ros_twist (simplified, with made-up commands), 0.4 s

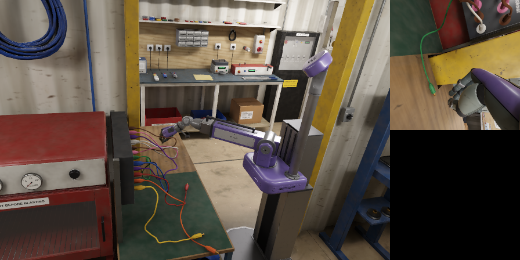R 619 -375 176, 22 -49 -85, 95 29 8, 2, tips 15 39 122, 23 57 121, 6 56 123, -8 31 78, -18 32 71. Base. Camera 967 1343 1157, -28 -85 -45, -96 28 8

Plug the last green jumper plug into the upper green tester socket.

twist: {linear: {x: 0.157, y: -0.013, z: -0.207}, angular: {x: 0.04, y: -0.07, z: -0.40}}
gripper: {position: 0.003}
thumb: {thumb_x: 0.000, thumb_y: 0.000, thumb_z: 0.000}
index: {index_x: 0.000, index_y: 0.000, index_z: 0.000}
middle: {middle_x: 0.000, middle_y: 0.000, middle_z: 0.000}
ring: {ring_x: 0.000, ring_y: 0.000, ring_z: 0.000}
little: {little_x: 0.000, little_y: 0.000, little_z: 0.000}
cmd_vel: {linear: {x: 0.000, y: 0.000}, angular: {z: 0.000}}
